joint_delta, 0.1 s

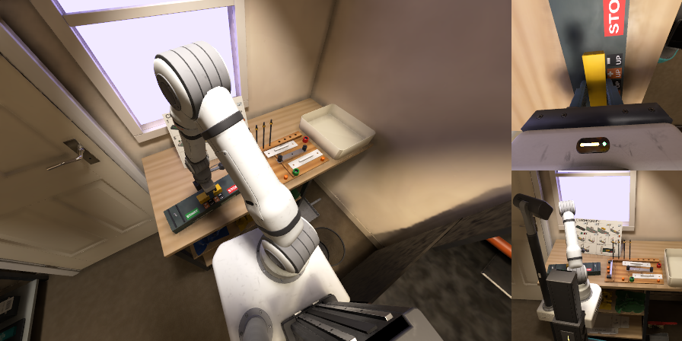R joints -24 34 128 4 18 95, 431 170 73, 0 3 -100, -97 -24 -1, 33. Torso joints 555. Base. Head -23 54. Camera -13 120 777, 55 -23 -81, -39 -92 0

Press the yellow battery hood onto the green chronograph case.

R500525496498484502467 T498 B500500500
